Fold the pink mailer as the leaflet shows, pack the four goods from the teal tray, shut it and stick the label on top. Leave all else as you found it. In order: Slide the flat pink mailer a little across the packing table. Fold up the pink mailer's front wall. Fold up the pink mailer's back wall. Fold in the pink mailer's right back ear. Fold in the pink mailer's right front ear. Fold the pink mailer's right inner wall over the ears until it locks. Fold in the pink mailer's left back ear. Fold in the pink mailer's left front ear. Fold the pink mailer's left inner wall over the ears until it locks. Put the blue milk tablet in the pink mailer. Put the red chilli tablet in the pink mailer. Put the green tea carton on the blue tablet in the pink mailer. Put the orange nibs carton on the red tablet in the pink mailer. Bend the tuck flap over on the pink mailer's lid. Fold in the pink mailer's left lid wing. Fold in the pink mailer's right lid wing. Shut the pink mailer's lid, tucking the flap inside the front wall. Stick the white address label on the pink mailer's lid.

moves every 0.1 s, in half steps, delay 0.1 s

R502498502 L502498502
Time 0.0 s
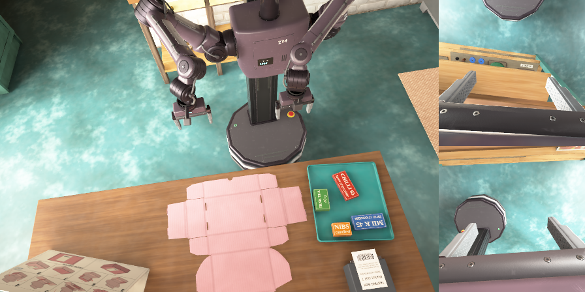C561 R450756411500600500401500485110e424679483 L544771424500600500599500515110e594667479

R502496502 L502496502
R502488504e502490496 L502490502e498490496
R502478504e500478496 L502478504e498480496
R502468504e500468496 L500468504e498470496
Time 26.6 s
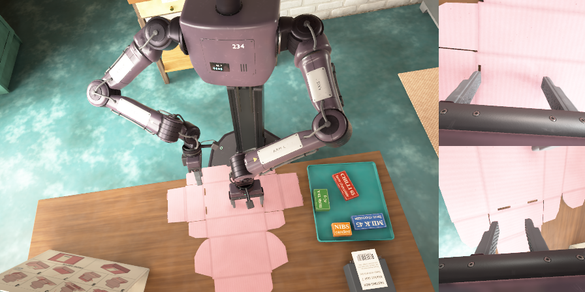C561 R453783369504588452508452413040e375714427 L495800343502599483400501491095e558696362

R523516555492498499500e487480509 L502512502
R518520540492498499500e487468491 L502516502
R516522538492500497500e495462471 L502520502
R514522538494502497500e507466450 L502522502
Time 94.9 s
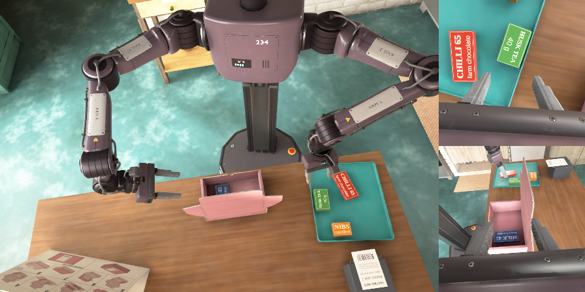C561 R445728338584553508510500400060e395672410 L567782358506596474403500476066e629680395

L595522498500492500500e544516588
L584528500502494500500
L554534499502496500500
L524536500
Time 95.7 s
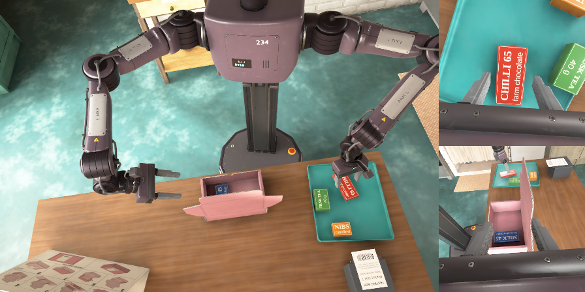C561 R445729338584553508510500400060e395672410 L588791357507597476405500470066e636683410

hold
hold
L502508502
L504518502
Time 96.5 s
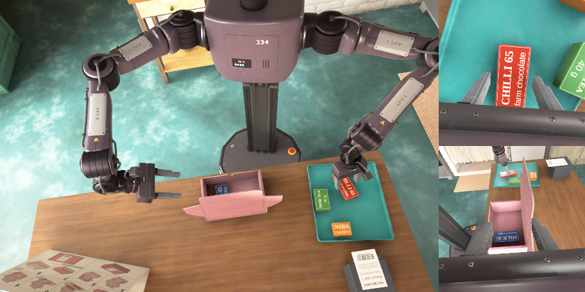C561 R445728338584553508510500400060e395672410 L588797357507597476405500470066e635684407

L500512502
hold
hold
L500498502498502500497
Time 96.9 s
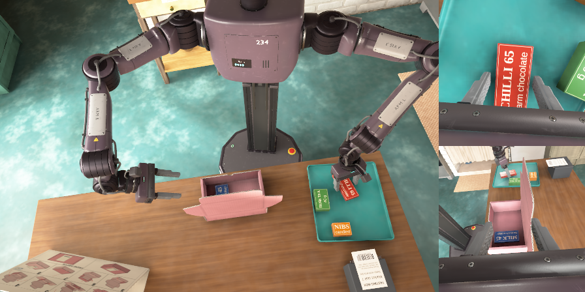C561 R445728338584553508510500400060e395672410 L589800357507597476405500470066e634685406

hold
L500500504500500500500
L500498502500500500497
hold
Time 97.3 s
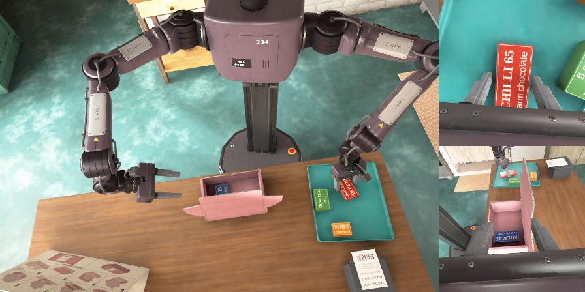C561 R445728338584553508510500400060e395672410 L588800357507597475404500471060e634685407

L500498502500500500497
hold
L500498502500500500497
hold
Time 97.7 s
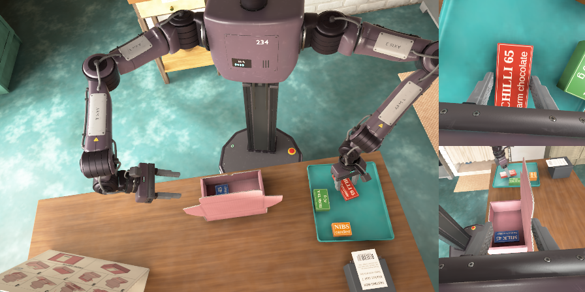C561 R445728338584553508510500400060e395672410 L589800357507597475404500471054e634685407

L500500502500500500497
L500500502
L500500502500500500497
hold
hold
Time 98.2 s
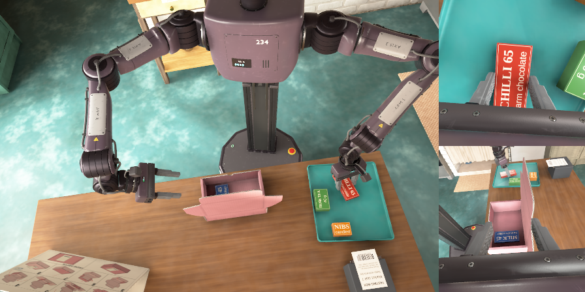C561 R445728338584553508510500400060e395672410 L589800357507597475404500471052e634685407

L500488502500500500496
L500468502500500500508
L498446502
L494430503
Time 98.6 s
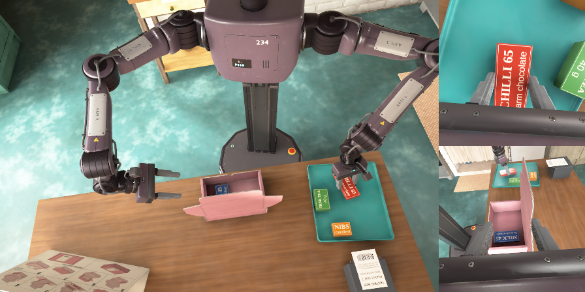C561 R445728338584553508510500400060e395672410 L588791357507597475404499471052e636684410

L476432504
L446444503498504498500
L420460501498506498500
L403476501498508500500
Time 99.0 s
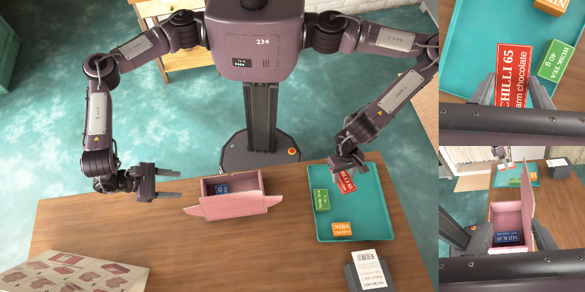C561 R445728338584553508510500400060e395672410 L578781357507596474404500473052e634682405

L395486503498508500500
L395488505498508500500
L393488506498508500500e417502396
L395488507498508500500e404500405
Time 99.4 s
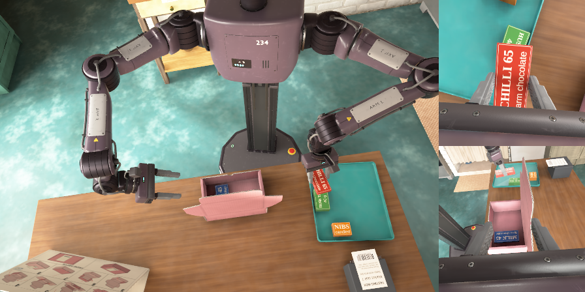C561 R445728338584553508510500400060e395672410 L555779358506596472402500479052e619683383

L393488502500508500500e395492412
L394490498500508500500e386482424
L396492497500506500500e377466435
L396496493500506502500e384474449
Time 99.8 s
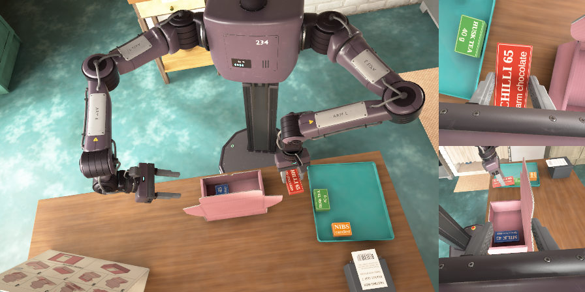C561 R445729338584553508510500400060e395672410 L528777357504596472401500485052e594679366

L396496491502506502500e385474466
L396496491502504500500e392484478
L399498489502504500500e401502487
L399498489502504502500e410512494
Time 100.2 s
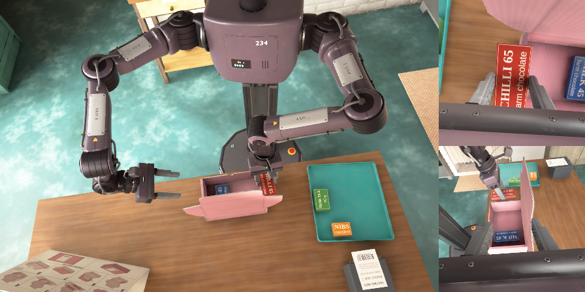C561 R444729338584553508510500400060e395672410 L508777354504596473401501488052e570676361

L415502490502504502500e424512499
L442510495
L468510497500502502500
L490504499
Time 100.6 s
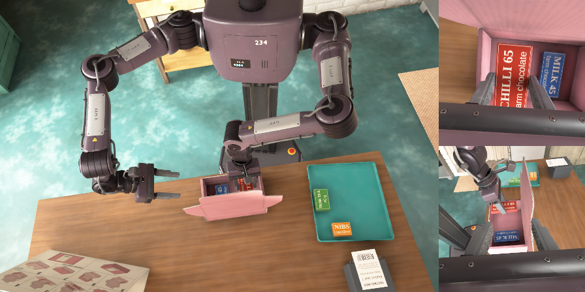C561 R444729338584553508510500400060e395672410 L493778352503597474400500490052e557679361

hold
hold
hold
hold
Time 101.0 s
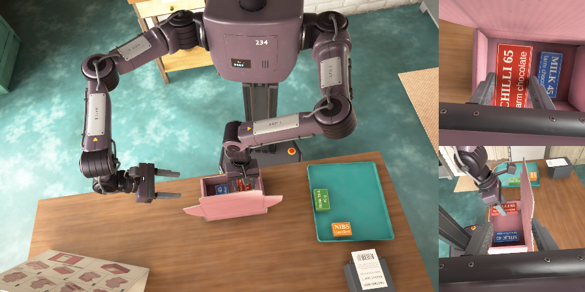C561 R445728338584553508510500400060e395672410 L493779352502597474400500490052e557679361

L502516502
L504534502
L504548502
L502554500
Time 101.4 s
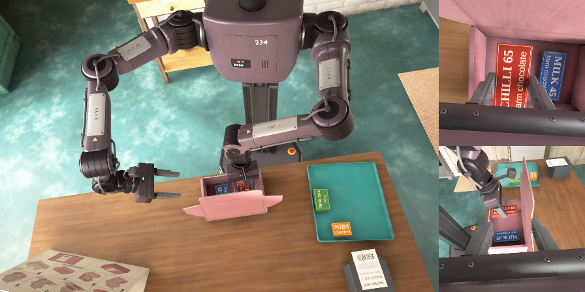C561 R444728338584553508510500400060e395672410 L493787352502597474400500490052e556683361

L502554500
L504550502
L502536504
L502524502
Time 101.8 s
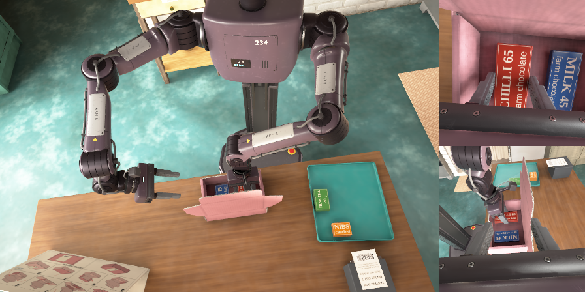C561 R444729338584553508510500400060e395672410 L493796352502597474400500490052e554690362

L502516500
L504514502500500500514
L504508502
L502502502
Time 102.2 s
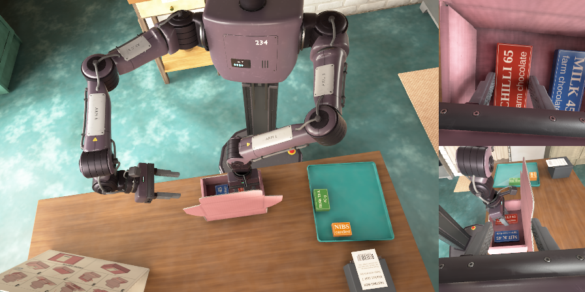C561 R444728338584553508510500400060e395672410 L493800352502597474400500490059e554692363

hold
L502494502
L504476502
L504454502
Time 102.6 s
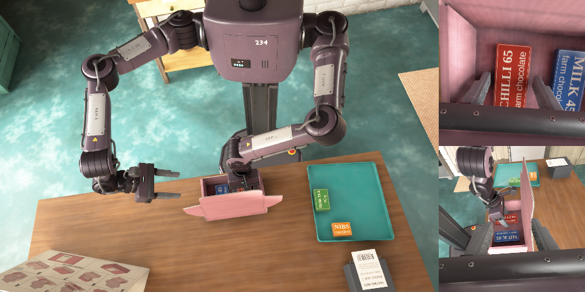C561 R444729338584553508510500400060e395672410 L493796352502597474400500490066e554690362

L502432502e507458495
L504416500500500500497
L516416503500502500496
L534426507
